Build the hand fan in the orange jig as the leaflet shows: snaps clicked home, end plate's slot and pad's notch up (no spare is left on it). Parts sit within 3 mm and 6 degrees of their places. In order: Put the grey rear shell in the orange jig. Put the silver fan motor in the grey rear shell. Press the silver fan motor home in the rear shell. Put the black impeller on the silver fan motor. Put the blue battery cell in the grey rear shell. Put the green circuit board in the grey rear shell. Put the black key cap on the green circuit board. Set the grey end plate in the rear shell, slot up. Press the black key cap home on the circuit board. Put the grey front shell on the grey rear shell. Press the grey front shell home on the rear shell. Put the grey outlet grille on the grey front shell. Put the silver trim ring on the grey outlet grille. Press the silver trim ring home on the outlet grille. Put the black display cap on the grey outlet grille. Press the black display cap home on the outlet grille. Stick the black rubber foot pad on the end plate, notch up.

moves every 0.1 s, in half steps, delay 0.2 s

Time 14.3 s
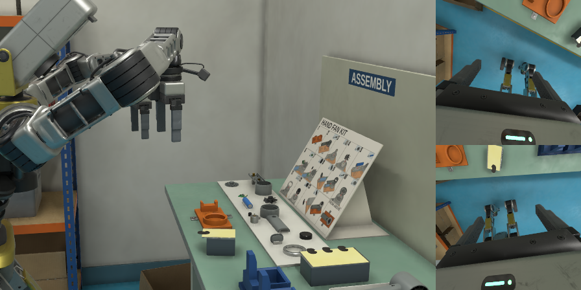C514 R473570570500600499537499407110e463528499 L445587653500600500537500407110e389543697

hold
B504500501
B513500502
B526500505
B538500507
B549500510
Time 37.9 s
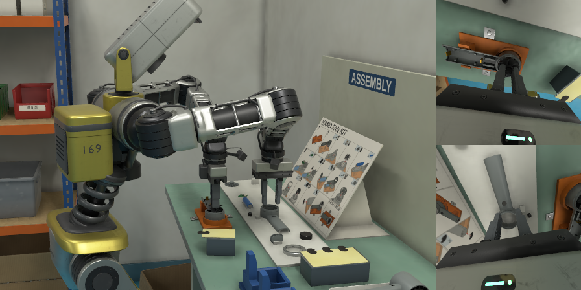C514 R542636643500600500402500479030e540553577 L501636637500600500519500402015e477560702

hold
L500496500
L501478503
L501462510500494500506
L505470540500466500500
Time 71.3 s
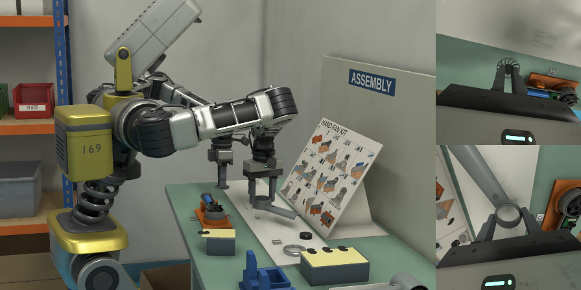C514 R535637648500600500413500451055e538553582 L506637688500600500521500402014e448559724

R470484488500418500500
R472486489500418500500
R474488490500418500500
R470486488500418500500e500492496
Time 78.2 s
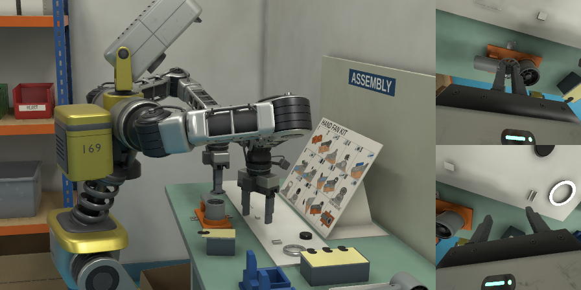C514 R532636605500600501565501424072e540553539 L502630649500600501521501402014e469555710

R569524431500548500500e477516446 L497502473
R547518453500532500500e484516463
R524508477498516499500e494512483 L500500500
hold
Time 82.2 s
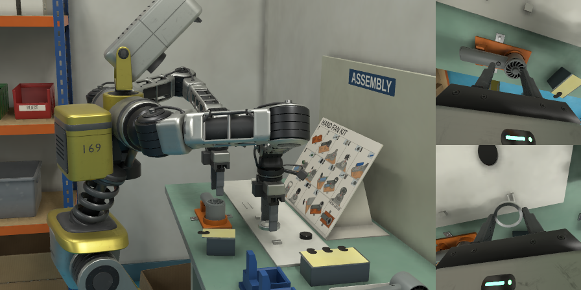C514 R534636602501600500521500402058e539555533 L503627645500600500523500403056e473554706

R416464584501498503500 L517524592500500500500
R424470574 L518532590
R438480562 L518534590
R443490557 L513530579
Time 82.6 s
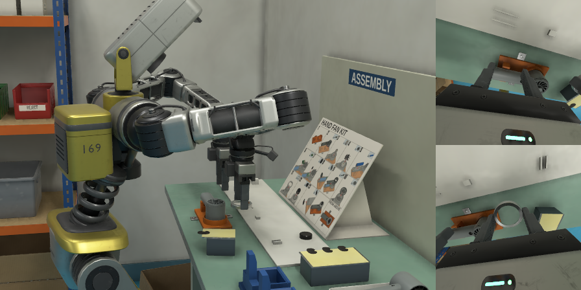C514 R517628621500600500522500402058e542551554 L507631665500600500523500403056e462556716

R438498562e483494587 L511524559e477506512
R445506557500498500500 L507516536
R466518536
R485520515 L501500503
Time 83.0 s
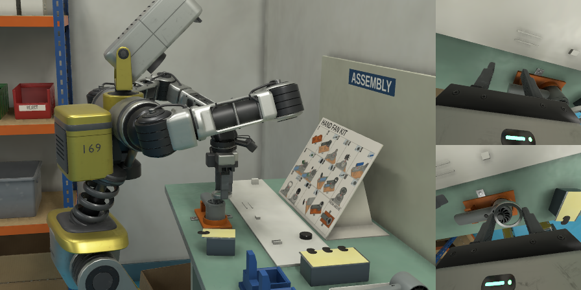C514 R504627634500600500522500402058e540549572 L509637680500600500523500403056e455560721

R495512504
hold
hold
hold
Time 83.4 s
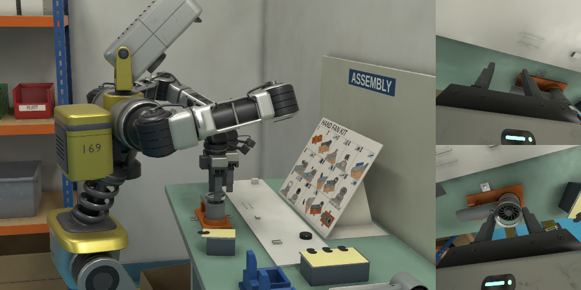C514 R501630637500600500523500403058e538551580 L510637681500600500523500403056e454560721

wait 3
R501502498501500494500
R499506497504498489500
R499508497503496486500
R499506497503496486500
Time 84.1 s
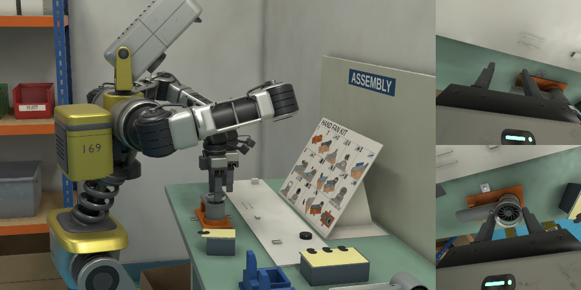C514 R501630637503600501523500403058e538550580 L510637681500600500523500403056e454560721

R499506497
R500508500
hold
hold
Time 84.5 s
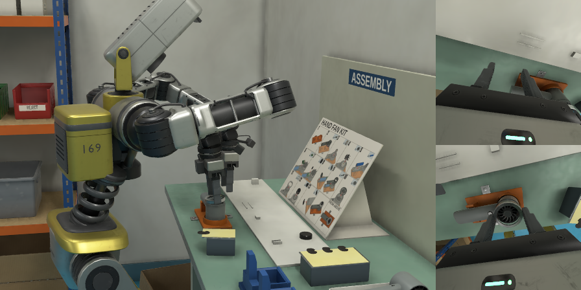C514 R501631636510599503525500403058e537549583 L510637681500600500523500403056e454560721

R502500501
hold
R504502500
hold
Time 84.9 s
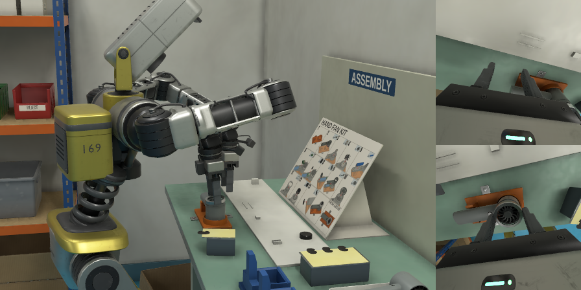C514 R501632637510599503525500403058e537550583 L510637681500600500523500403056e454560721

R502502501499500502500
R502502501499500506500
R502502501498500508500
R503502499497500510500
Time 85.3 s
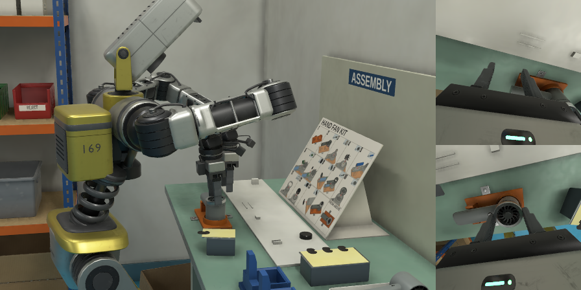C514 R501632637509600502525500403058e537550582 L510637681500600500523500403056e454560721

R500504500497500510500
R500504500498500508500
R500504500
R498504499499500502500
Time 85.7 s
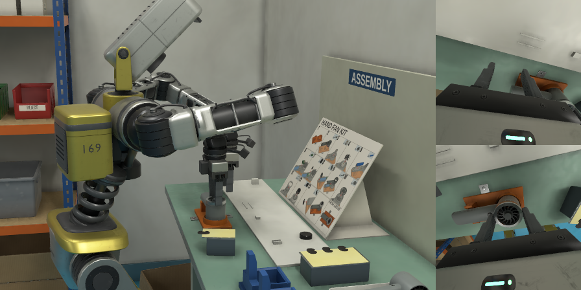C514 R501633637501600501525500403058e538552580 L510637681500600500523500403056e454560721

hold
R500502500
hold
hold
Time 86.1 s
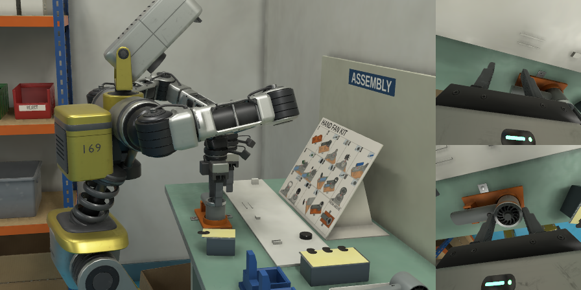C514 R501634637500600500525500403058e538553580 L510637681500600500523500403056e454560721

R500500500500500500510
R500500500500500500509
hold
hold
R500498500
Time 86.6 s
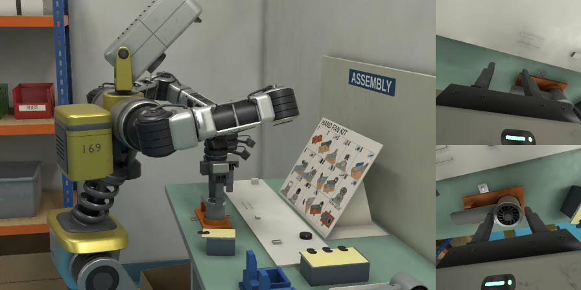C514 R501634637500600500525500403067e538553580 L510637681500600500523500403056e454560721

R500490500
R501484498
R501488498
hold
hold
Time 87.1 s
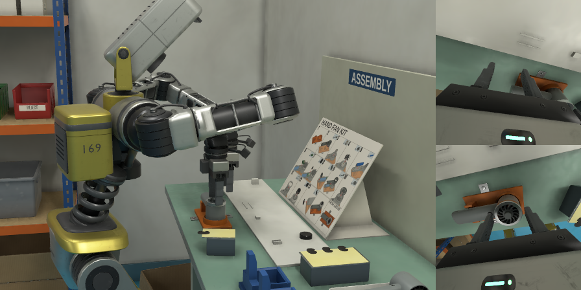C514 R501632637500600500525500403067e538552580 L510637681500600500523500403056e454560721

R500500500500500500477
hold
hold
hold
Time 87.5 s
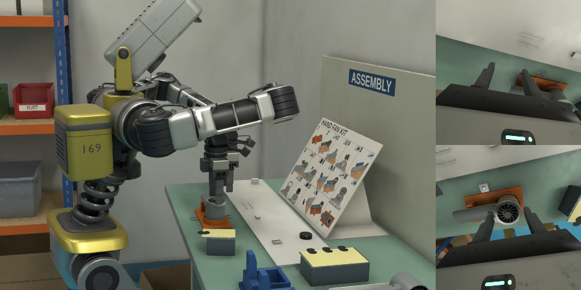C514 R501631637500600500525500403049e538552579 L510637681500600500523500403056e454560721

hold
R500510500
R500522500
R499528502
R500536500 L500502500
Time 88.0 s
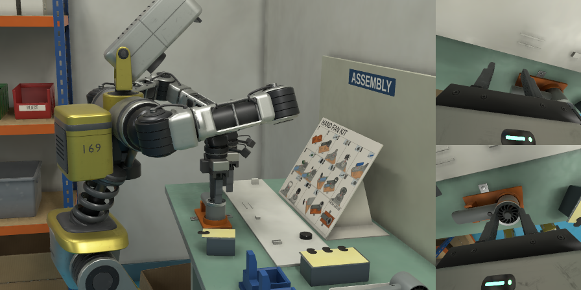C514 R501632637500600500525500403044e538552580 L510637681500600500523500403056e454560721

R500538500
hold
hold
hold
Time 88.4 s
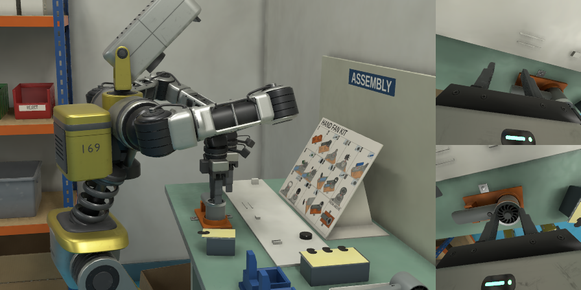C514 R501632637501600500525500403044e538552580 L509637681500600500523500403056e455560721

R500514500
R503490499501500503504
R524466490
R548448479501502498500
R576468467e512476429
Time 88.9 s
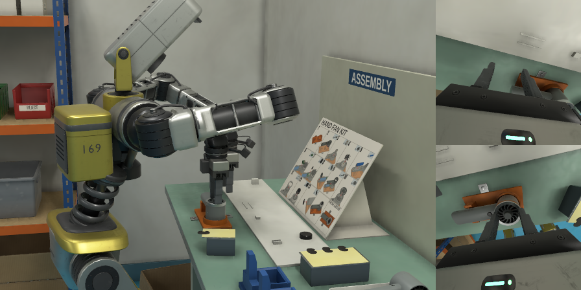C514 R502632637500600500525500403048e539552579 L510637681500600500523500403056e454560721

R593498460500502500500e513496423
R600520457
R598528456500502500500
R597532458
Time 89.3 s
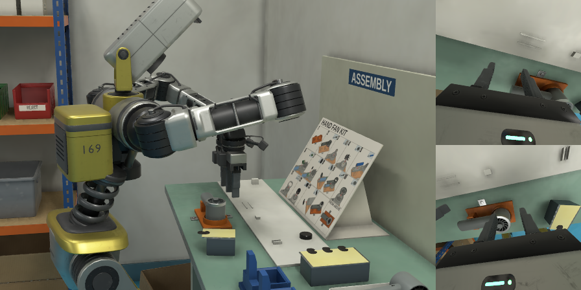C514 R516626630500600500524500403048e541549565 L510637681500600500523500403056e454560721

R599530459500502500500
R597532458500502500500
R597532458
R597532458499502497500e499516469
